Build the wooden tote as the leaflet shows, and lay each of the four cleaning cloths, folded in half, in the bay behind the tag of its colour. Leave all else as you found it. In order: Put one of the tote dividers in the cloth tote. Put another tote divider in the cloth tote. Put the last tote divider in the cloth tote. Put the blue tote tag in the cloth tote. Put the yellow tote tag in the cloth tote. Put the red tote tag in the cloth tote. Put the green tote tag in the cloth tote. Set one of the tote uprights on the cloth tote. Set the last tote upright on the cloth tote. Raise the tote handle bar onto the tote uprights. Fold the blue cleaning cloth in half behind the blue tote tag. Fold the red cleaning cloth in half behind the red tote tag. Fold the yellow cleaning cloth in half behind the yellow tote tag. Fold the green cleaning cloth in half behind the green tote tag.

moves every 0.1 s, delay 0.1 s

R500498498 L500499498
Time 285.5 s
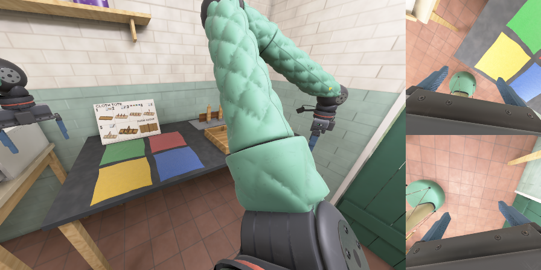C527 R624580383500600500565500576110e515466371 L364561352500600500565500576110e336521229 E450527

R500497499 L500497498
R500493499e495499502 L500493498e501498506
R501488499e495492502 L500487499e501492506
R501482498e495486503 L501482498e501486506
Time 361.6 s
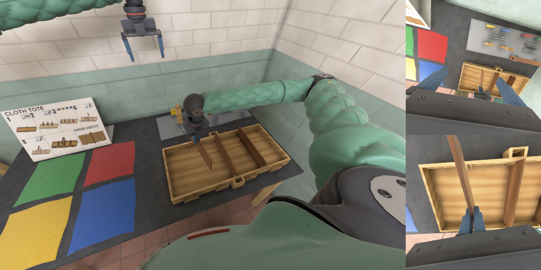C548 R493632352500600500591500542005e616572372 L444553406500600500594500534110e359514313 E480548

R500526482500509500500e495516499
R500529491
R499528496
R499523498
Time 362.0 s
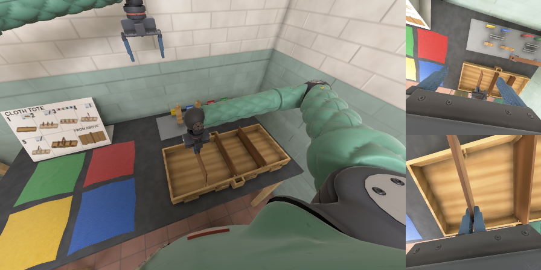C548 R493641347500600500595500532005e615577372 L444553406500600500594500534110e359514313 E480548

R499514498
R500506498
hold
hold
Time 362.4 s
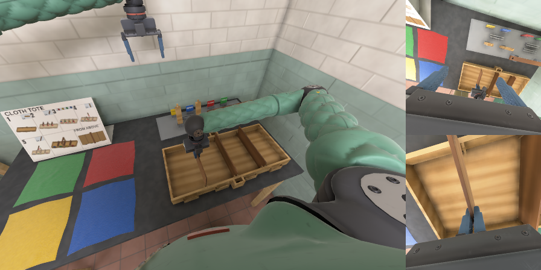C548 R493649346500600500595501532005e615581371 L444554406500600500594500534110e359514313 E480548

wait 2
R499499499
R499500500
R499502500501501500500
R500503499
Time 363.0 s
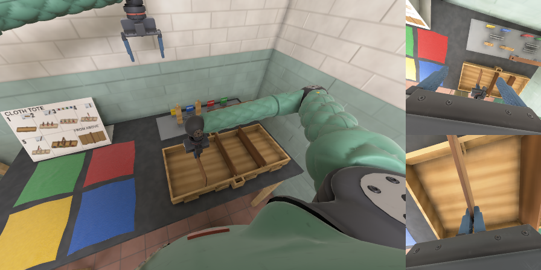C548 R493649347500600500595500532005e615581371 L444553406500600500594500534110e359514313 E480548

R500504498501500499500
R499504499
R499504499
R499504499
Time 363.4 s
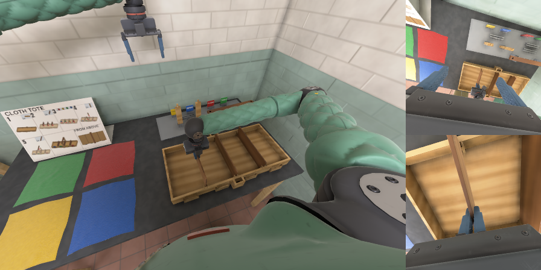C548 R493652347500600501595499532005e615582371 L444553406500600500594500534110e359514313 E480548

R499504499
R499504499
R500504499
R500505499
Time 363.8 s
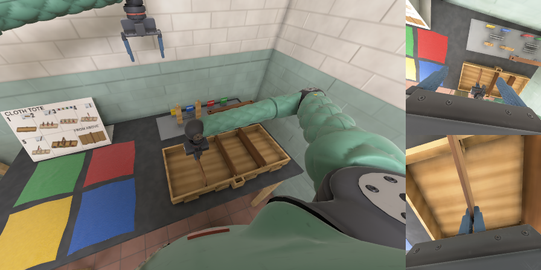C548 R493654347500600501595499532005e615583371 L444553406500600500594500534110e359514313 E480548

R499505499
R499505499
R499505499
R499505499
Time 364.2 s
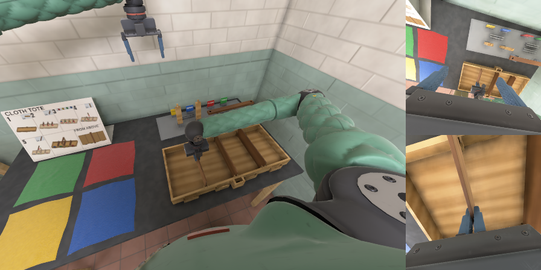C548 R493656347500600501595499532005e615585371 L444553406500600500594500534110e359514313 E480548

R499505499
R499504499e499500501
R500504499
R500504499
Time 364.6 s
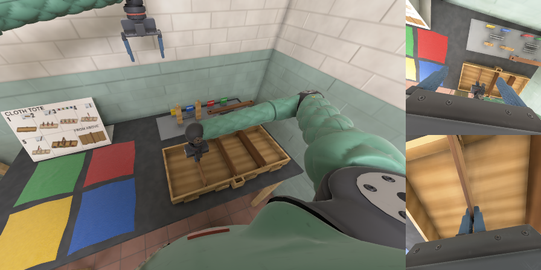C548 R493659347500600501595500532005e614586370 L444554406500600500594500534110e359514313 E480548

R500505499
R499505499
R499504499
R499504499
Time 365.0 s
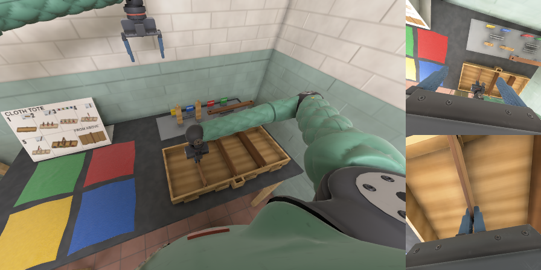C548 R493662347500600501595499532005e614587370 L444554406500600500594500534110e359514313 E480548

R499504499
R500503499
R500503499
hold
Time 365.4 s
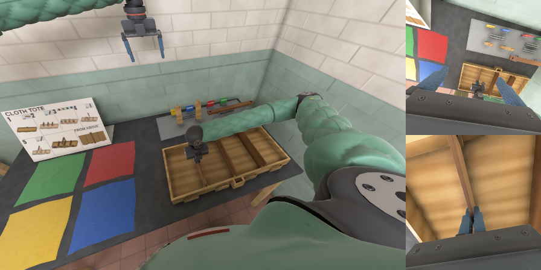C548 R493663347500600501595499532005e614587370 L444554406500600500594500534110e359514313 E480548

R500499499
hold
hold
hold
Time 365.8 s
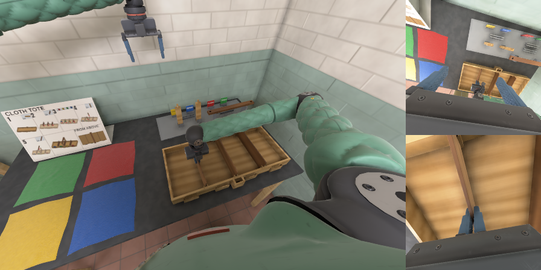C548 R493663347500600501595500532005e614587370 L444554406500600500594500534110e359514313 E480548

hold
hold
R499499499500500500517
hold
hold
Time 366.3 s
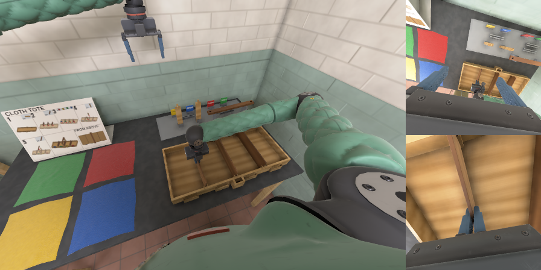C548 R493663347500600501595500532016e614587370 L444554406500600500594500534110e359514313 E480548

hold
hold
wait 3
R500493499
R500487499
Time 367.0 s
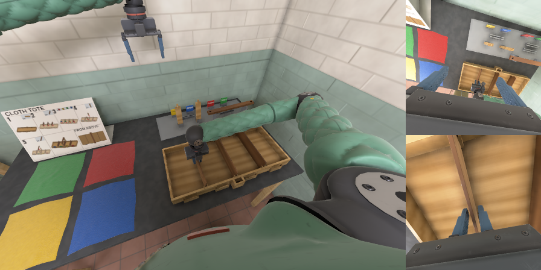C548 R493663347500600501595500532022e614587370 L444554406500600500594500534110e359514313 E480548

R500478498
R499471498
R499463499
R499459502e500480505
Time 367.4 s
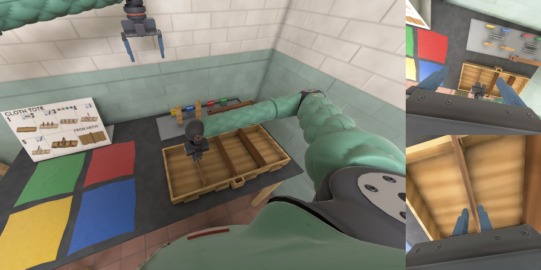C548 R493653347500600501595500532022e615584370 L444554406500600500594500534110e359514313 E480548

R499463508500496500500e501478505
R498470514499491500500
R497479521499487500500
R496484526500485500500
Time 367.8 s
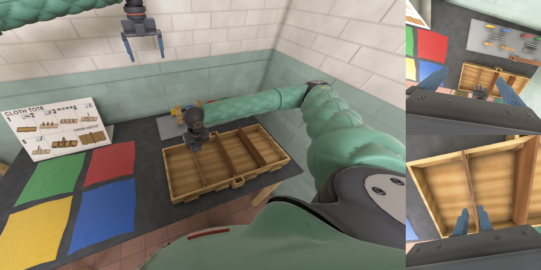C548 R493640351500600500592500539022e616576372 L444553406500600500594500534110e359514313 E480548

R496488529500483500500
R496489530500483500500
R496489531501483500500
R496489530501483500500e495491503
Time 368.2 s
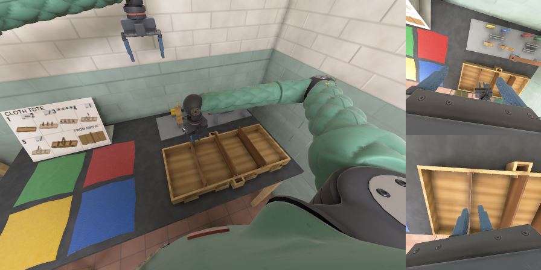C548 R492635363500600500580501560022e617571372 L444554406500600500594500534110e359514313 E480548

R496489530501483499500e494488505
R495489530500483500500
R495490529500483500500
R496489530501483500500
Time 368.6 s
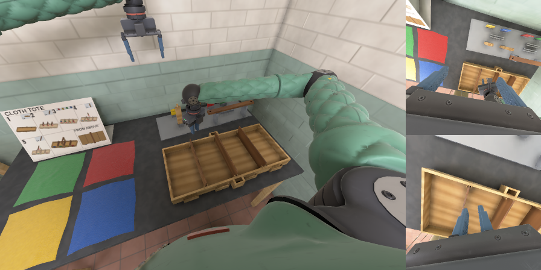C548 R490630378500600500561500579022e616566374 L444553406500600500594500534110e359514313 E480548

R496489529501483500500
R496489530500483500500
R496489530500483500500
R496489530501484500500
